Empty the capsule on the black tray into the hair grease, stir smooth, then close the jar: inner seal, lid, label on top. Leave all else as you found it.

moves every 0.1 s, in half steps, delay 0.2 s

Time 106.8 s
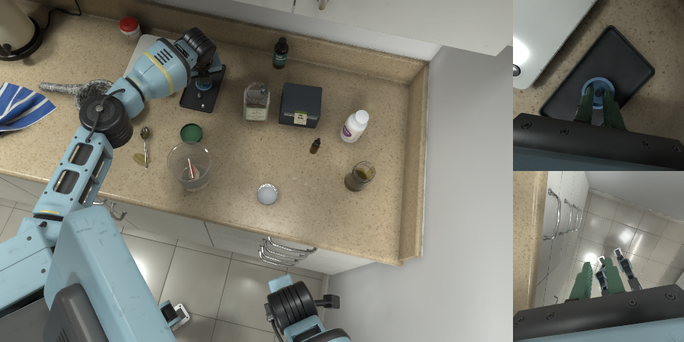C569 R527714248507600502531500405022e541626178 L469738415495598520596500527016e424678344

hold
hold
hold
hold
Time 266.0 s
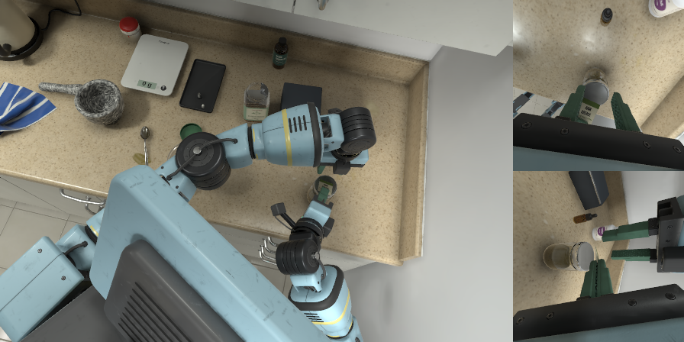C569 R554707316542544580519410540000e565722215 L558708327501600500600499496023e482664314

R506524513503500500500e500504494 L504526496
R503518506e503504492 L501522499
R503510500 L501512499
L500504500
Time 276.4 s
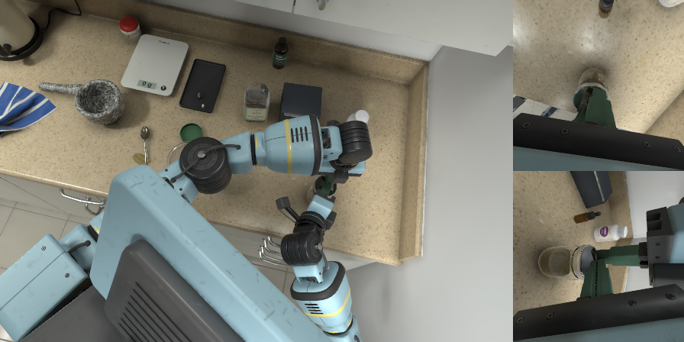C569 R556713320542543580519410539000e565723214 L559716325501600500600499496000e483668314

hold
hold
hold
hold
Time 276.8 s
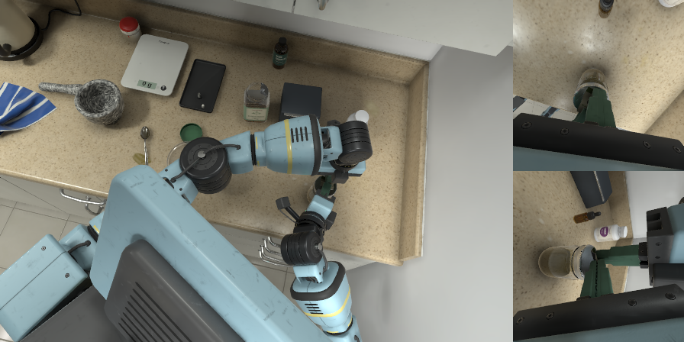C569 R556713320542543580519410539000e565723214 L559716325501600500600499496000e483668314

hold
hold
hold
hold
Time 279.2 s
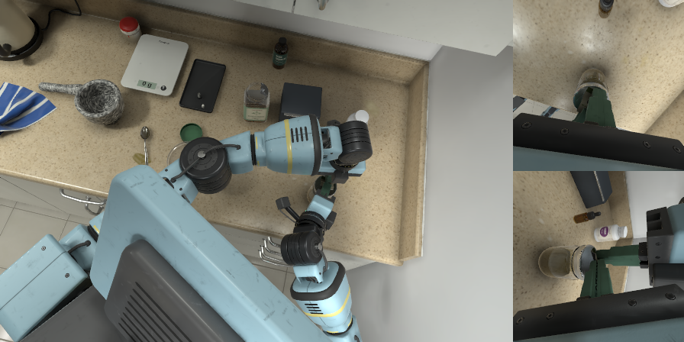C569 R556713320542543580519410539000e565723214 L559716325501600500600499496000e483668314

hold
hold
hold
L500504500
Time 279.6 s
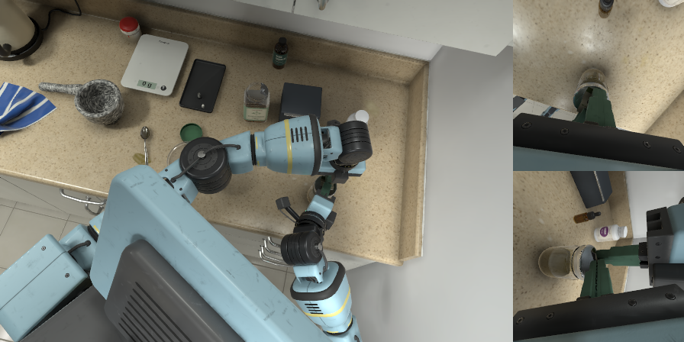C569 R556713320542543580519410539000e565723214 L559716325501600500600499496000e483668314

hold
L501502501
hold
L500502500
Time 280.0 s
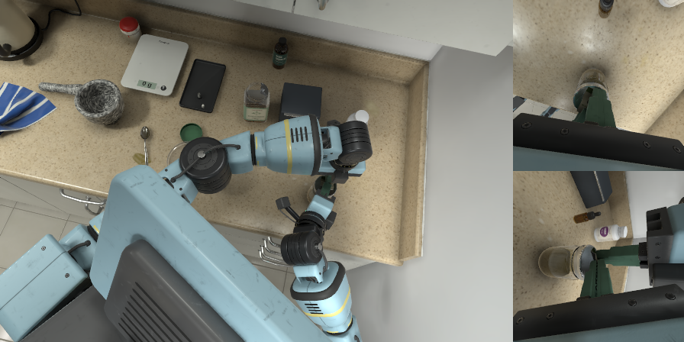C569 R556713320542543580519410539000e565723214 L559716325501600500600499496000e483668314

hold
hold
hold
hold
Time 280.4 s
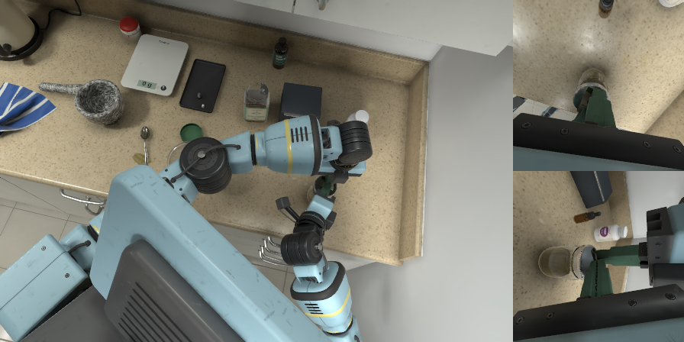C569 R556713320542543580519410539000e565723214 L559716325501600500600499496000e483668314

hold
hold
hold
hold
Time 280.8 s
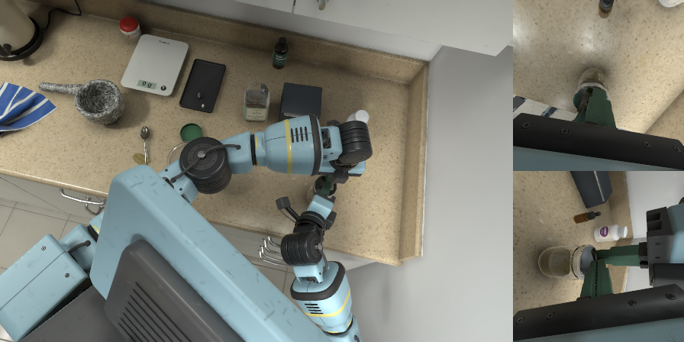C569 R556713320542543580519410539000e565723214 L559716325501600500600499496000e483668314

hold
R500500500500500500512
hold
hold
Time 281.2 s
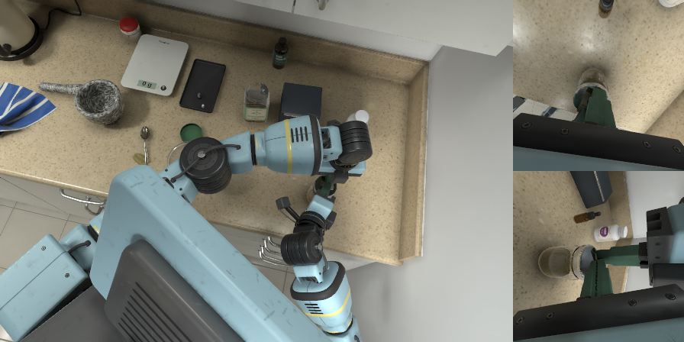C569 R556713320542543580519410539000e565723214 L559716325501600500600499496000e483668314

hold
hold
R494498487
R483496470 L500502500
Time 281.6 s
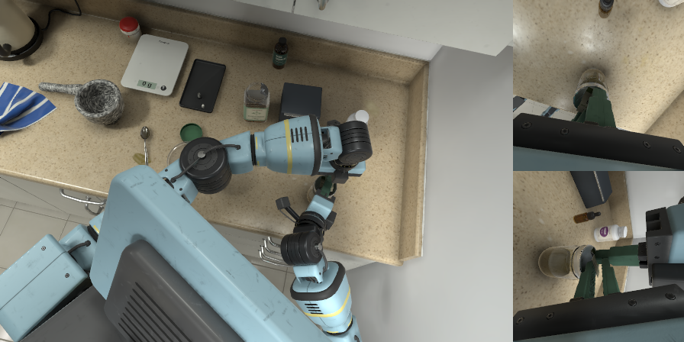C569 R556713320542543580519410539012e565723214 L559716325501600500600499496000e483668314

R470486443
R462480426e507510478 L500502500
R466480433e508506482
R475486452e503504492
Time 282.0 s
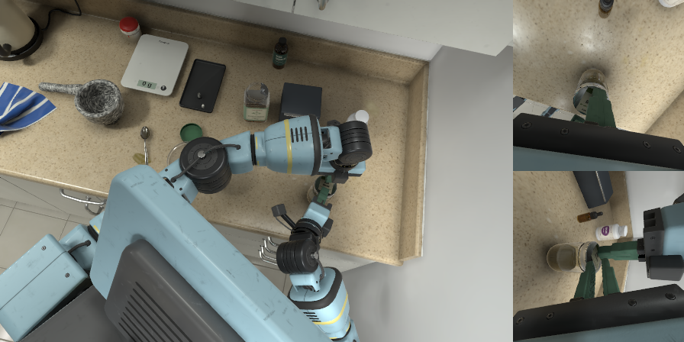C569 R550710308542543580519410539012e565726210 L559716325501600500600499496000e483669314

R487492474
hold
hold
hold
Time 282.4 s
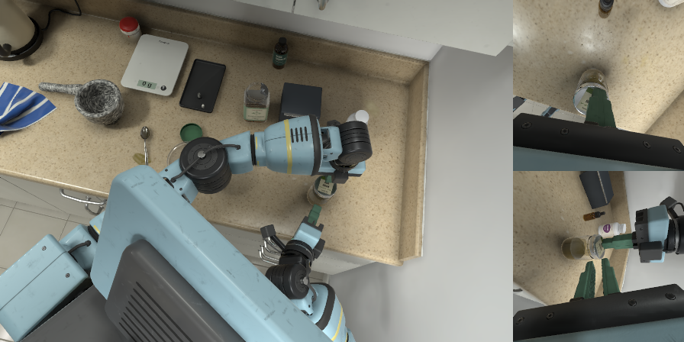C569 R546708302542543580519410539012e566727208 L559716325501600500600499496000e483669314

hold
hold
hold
hold
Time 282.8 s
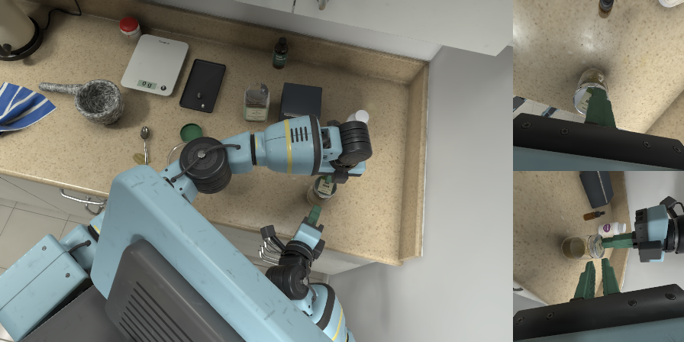C569 R547708302542543580519410539012e566726208 L559716325501600500600499496000e483669314

hold
hold
hold
hold
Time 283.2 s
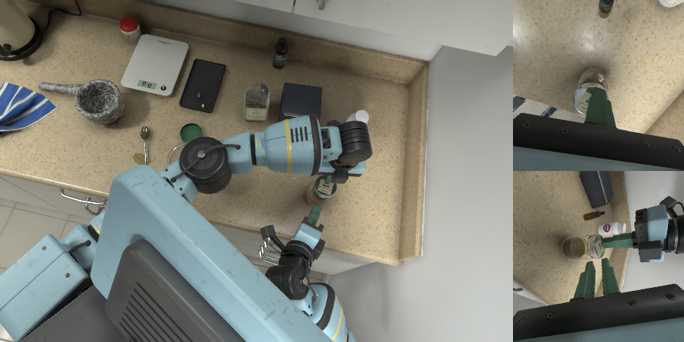C569 R547708302542543580519410539012e566726208 L559716325501600500600499496000e483669314

hold
hold
hold
hold
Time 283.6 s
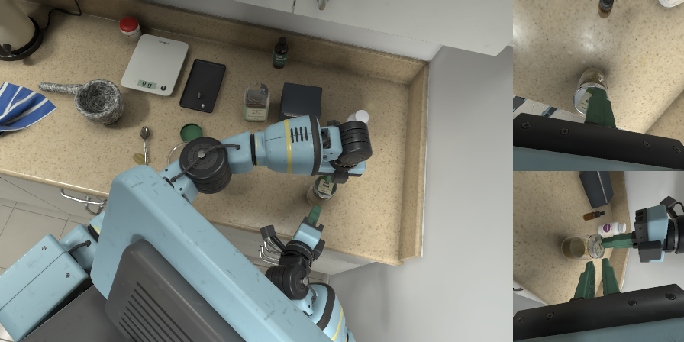C569 R547708302542543580519410539012e566726208 L559716325501600500600499496000e483669314

hold
hold
hold
hold
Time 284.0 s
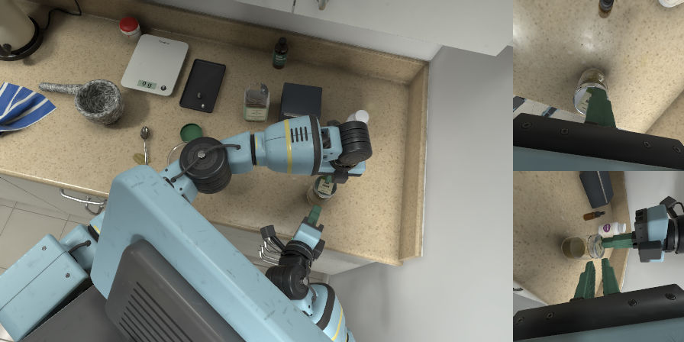C569 R547708302542543580519410539012e566726208 L559716325501600500600499496000e483669314

hold
hold
hold
hold
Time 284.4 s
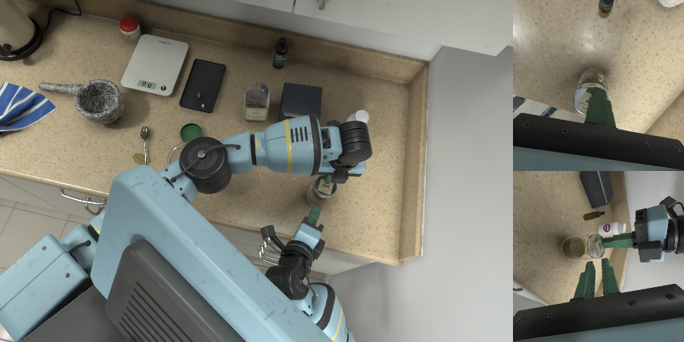C569 R547708302542543580519410539012e566726208 L559716325501600500600499496000e483669314

hold
hold
hold
L499494499
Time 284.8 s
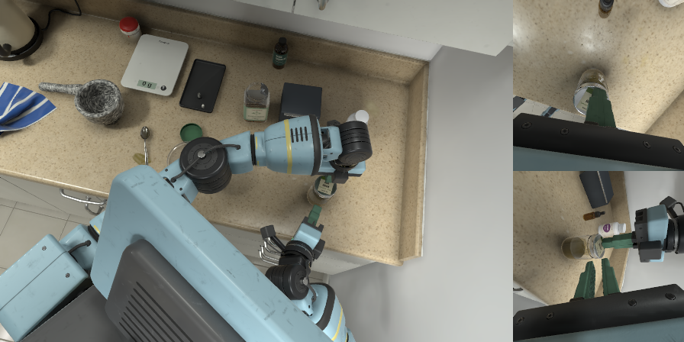C569 R547708302542543580519410539012e566726208 L559716325501600500600499496000e483669314

L496486493
L491488481
L484498471
L487508477
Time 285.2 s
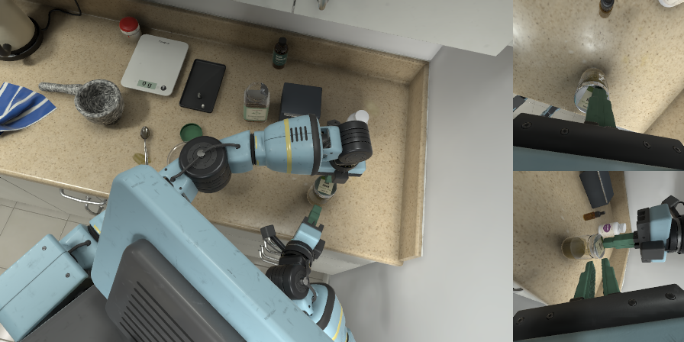C569 R547708302542543580519410539012e566726208 L559714324501600500600499496000e481668316

L495508491
L500506500
L500502500
hold
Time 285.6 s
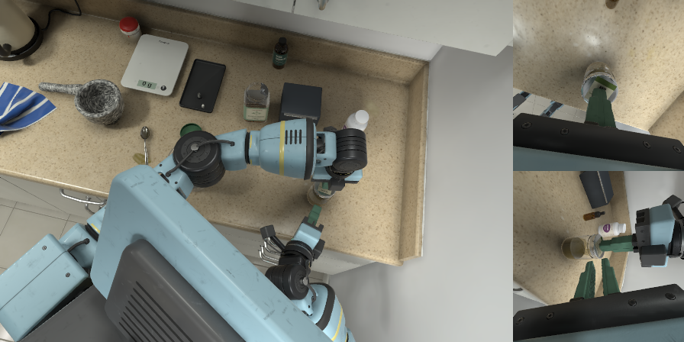C569 R547708302542543580519410539012e566726208 L557716321501600500600499496000e479669318

hold
hold
hold
hold
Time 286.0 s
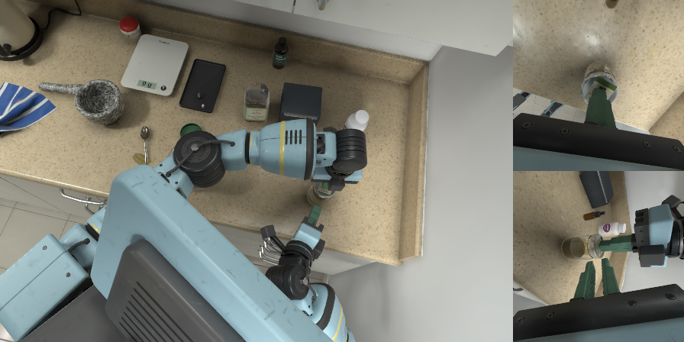C569 R547708302542543580519410539012e566726208 L557716320501600500600499496000e479669318

hold
L500502500
L500504500
L500506500
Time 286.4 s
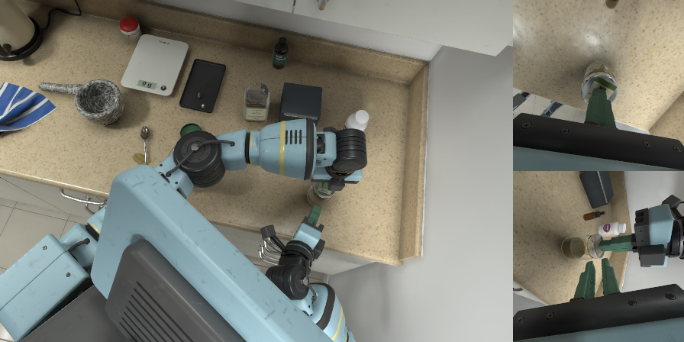C569 R547708302542543580519410539012e566726208 L557716321501600500600499496000e479669318

L500506500
L500508500
hold
hold
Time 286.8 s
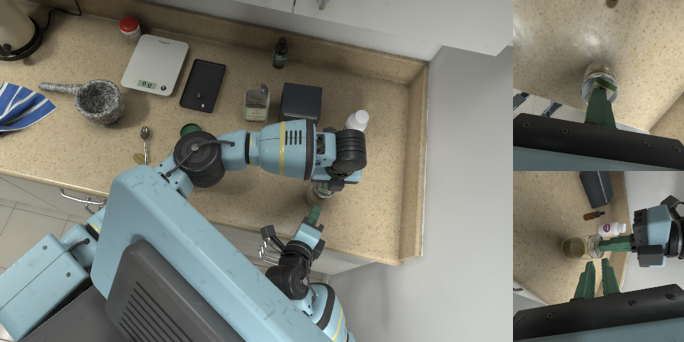C569 R547708302542543580519410539012e566726208 L557716321501600500600499496000e479670318

hold
hold
hold
hold
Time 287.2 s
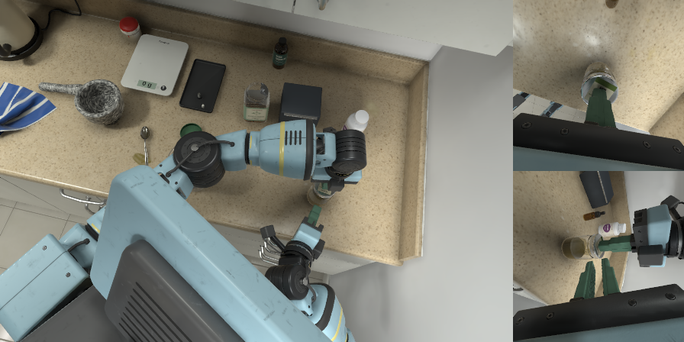C569 R547708302542543580519410539012e566726208 L557716321501600500600499496000e479670318

hold
L500506500
hold
hold
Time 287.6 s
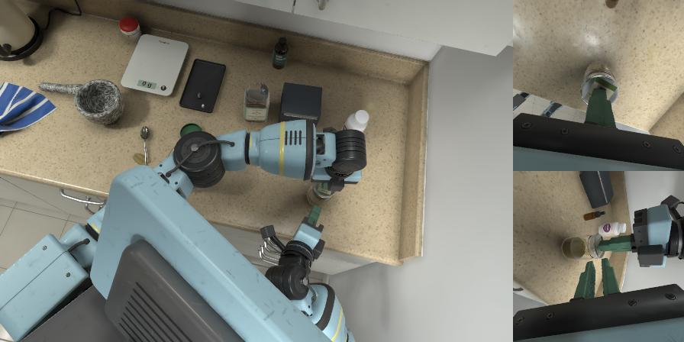C569 R547708302542543580519410539012e566726208 L557716321501600500600499496000e479670318

hold
hold
hold
hold
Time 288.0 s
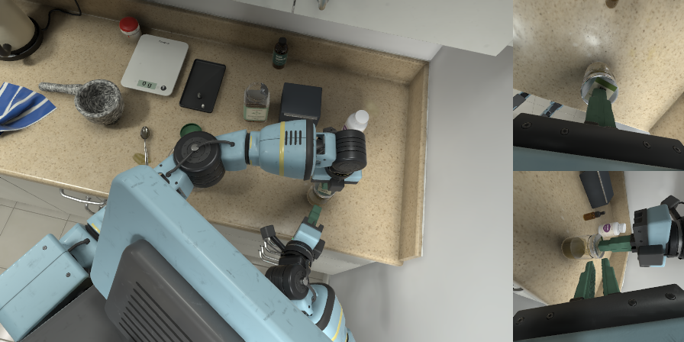C569 R547708302542543580519410539012e566726208 L557716321501600500600499496000e479670318

hold
hold
hold
hold
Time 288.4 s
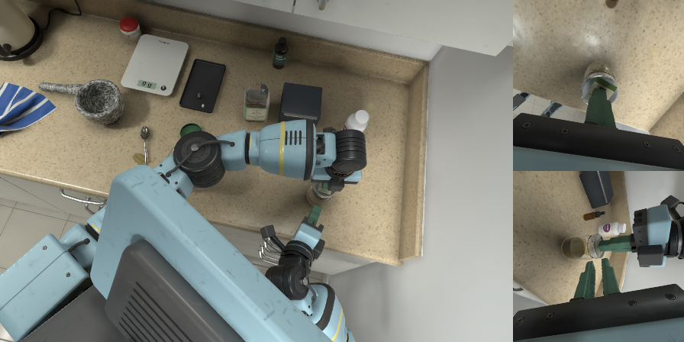C569 R547708302542543580519410539012e566726208 L557716321501600500600499496000e479670318

hold
hold
hold
hold
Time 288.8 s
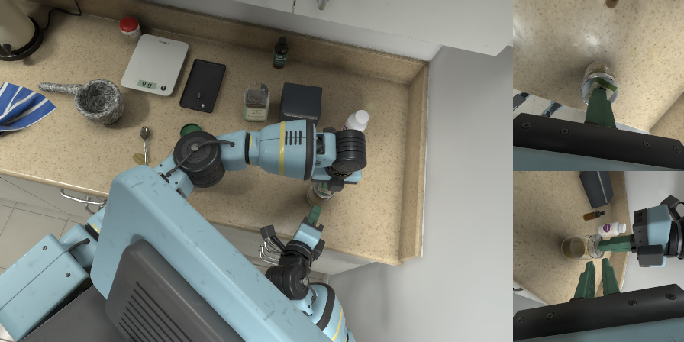C569 R547708302542543580519410539012e566726208 L557716321501600500600499496000e479670318

hold
hold
hold
hold
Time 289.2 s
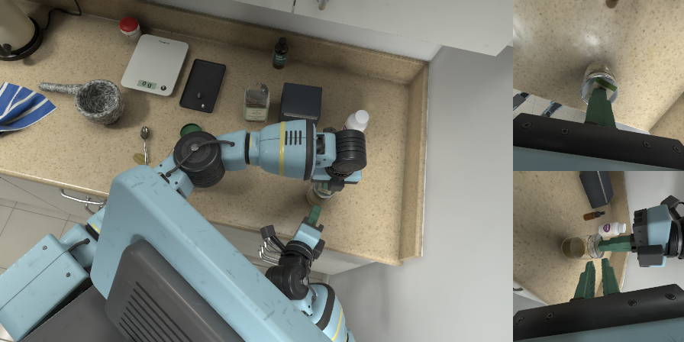C569 R547708302542543580519410539012e566726208 L557716321501600500600499496000e479670318

hold
hold
hold
hold
